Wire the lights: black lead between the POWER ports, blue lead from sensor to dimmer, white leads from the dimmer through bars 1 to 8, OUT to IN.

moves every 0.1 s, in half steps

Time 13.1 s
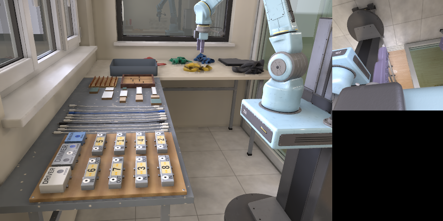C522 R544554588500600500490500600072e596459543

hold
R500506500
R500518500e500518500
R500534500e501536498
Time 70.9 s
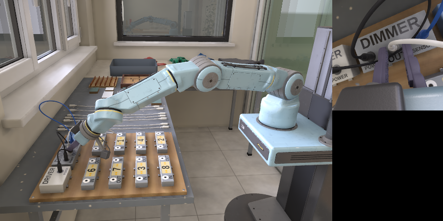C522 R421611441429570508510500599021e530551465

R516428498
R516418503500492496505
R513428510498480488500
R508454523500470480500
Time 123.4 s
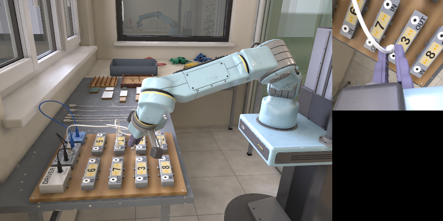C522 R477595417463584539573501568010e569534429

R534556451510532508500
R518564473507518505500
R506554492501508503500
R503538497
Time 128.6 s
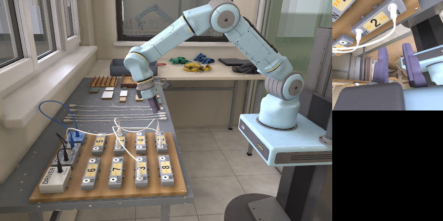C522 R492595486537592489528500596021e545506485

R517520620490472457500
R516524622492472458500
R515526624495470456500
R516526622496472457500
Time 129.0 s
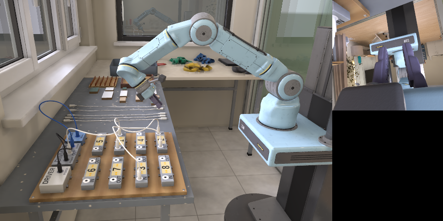C522 R495600513566575496506500600021e532519501

R514530610497474460500e455580550
R513536597500476465500
R509548567502484475500
R504558536501492487500
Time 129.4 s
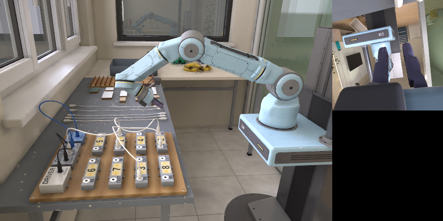C522 R497609531581558506492500600021e524536511

R503554514500496494500
R500536504501498498500
R500518500
hold
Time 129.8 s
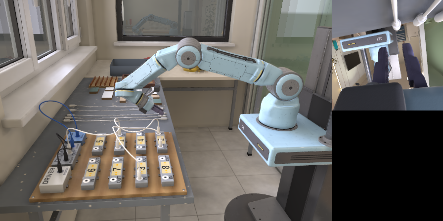C522 R497616532582557507491500600021e521543512

hold
hold
R502512501
R503522503
R505530509499498502500
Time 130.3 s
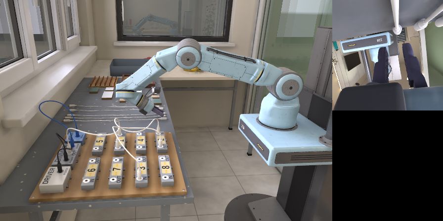C522 R498618533582557507491500600021e521544512

R505530509501498503500
R504526506
R502518505500500500479
R500508504
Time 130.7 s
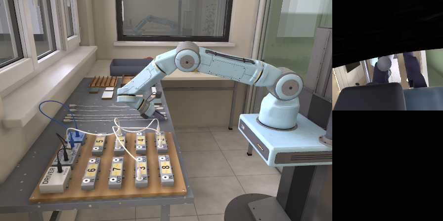C522 R498624534582557508490500600018e520547513

R500502506
R500500506
R500500506
hold
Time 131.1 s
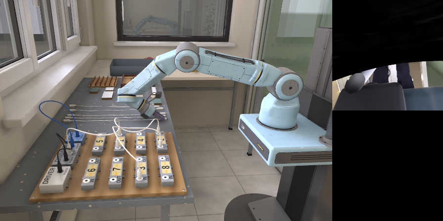C522 R498624535581557508490500599010e520547514

hold
hold
R504488500
R513474501
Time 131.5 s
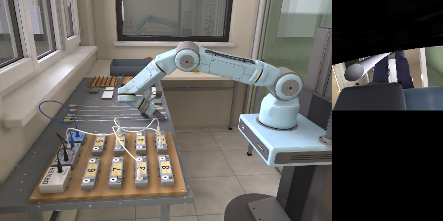C522 R499622536582557508490500600010e520546514

R527452503501500503500
R546438504500498506500
R567432506500498511500
R582434506498500514500
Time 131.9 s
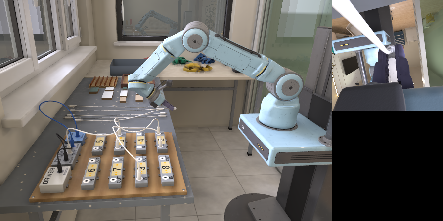C522 R511609537578562508489500599010e527527512

R593434507499500517500
R595432507499500517500
R591432501499500519500
R575436492498502521500
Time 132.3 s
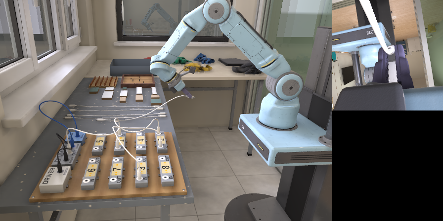C522 R531595537568573507490500600010e545501512

R538442466497504527500
R498448438497506533500
R467452414499508539500
R447456404498510540500
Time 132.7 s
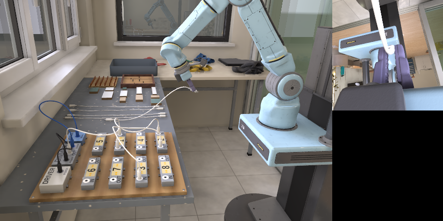C522 R531585526550586504494499600010e563486508

R439460398499512543500
R438468396498512545500
R436478390499512548500
R433490391502512546500
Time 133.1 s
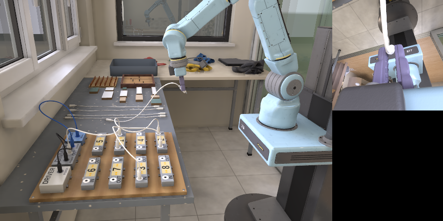C522 R516578500514599500505499600010e574480501

R431502391502512546500e517498449
R434510394502512546500
R436524395504512547500
R437536397507510546500
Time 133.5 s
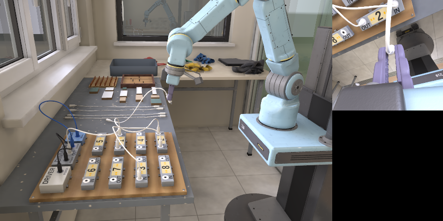C522 R502581476481598503514500599010e576481489

R435544397507510544500
R436546399507510540500
R440544401507510535500
R441542399508508532500
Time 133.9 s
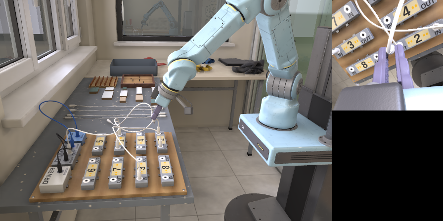C522 R488590454455589510521500598010e573492465

R446542406507506525500
R453548417505504519500
R467558445505502513500
R481566468503500508500
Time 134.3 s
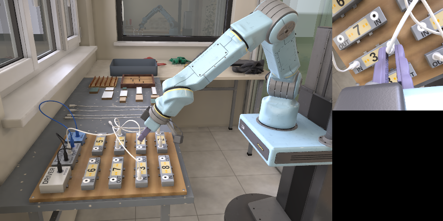C522 R480601438444582514524499597010e572509444

R490554492
R496540498
R500522500
hold
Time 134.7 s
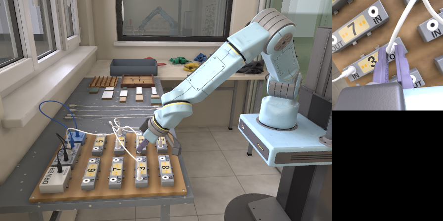C522 R479608437444581514524500597010e570515440

hold
hold
R499508502
R499516502
R500524500
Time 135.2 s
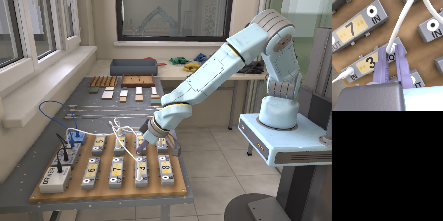C522 R479610438444581514524500597010e569516440

R500526500501500503500
R500524500
R500522500500500500500
R500524500
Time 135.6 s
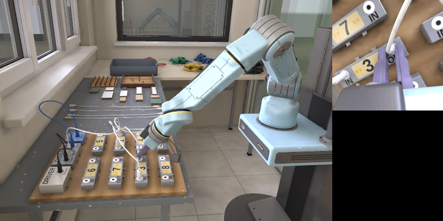C522 R479614438442581514524500597010e569520438

R500528500
R500524500
R500522500
R500514500
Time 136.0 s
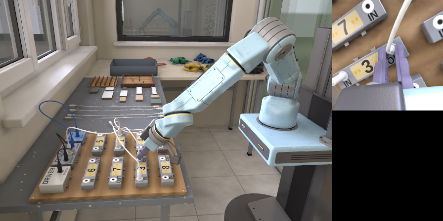C522 R479615438442580515524500597010e569521437

R499504502
R499502502
hold
hold
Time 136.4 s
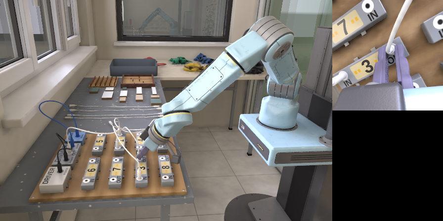C522 R479615438443581514524500597010e569520438

R500502500501500498511
hold
hold
hold
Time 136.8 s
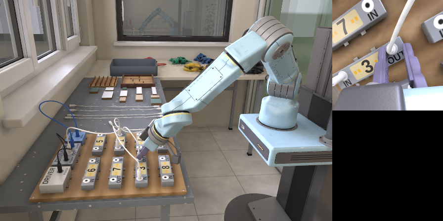C522 R479615438443581514524499597021e568520438

R500498500
R499498497
R502486496
R507468494
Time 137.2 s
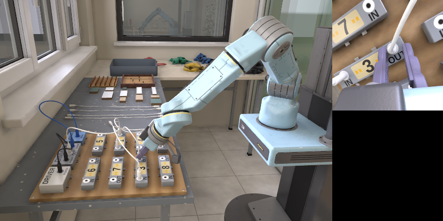C522 R479614437443581515524499597021e569520438

R511442494
R515420495
R508416506499492493504
R495432522496480483500
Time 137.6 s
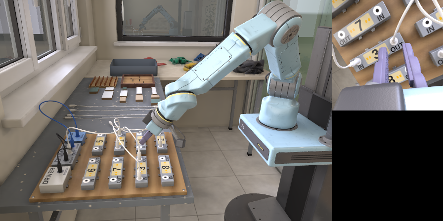C522 R482599437445582513522499598021e573509444

R483456541497470477500
R481482546498464473500e440464607
R479496550498460469500e438484595
R477502553501458466500
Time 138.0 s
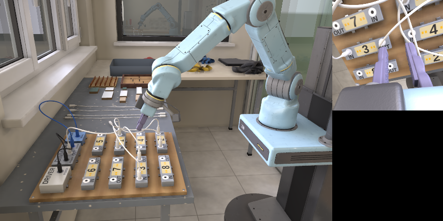C522 R478593446461592499496499600025e562500466

R478502558503456467500
R478502562507454464500
R475502570512450462500
R472502573516448463500
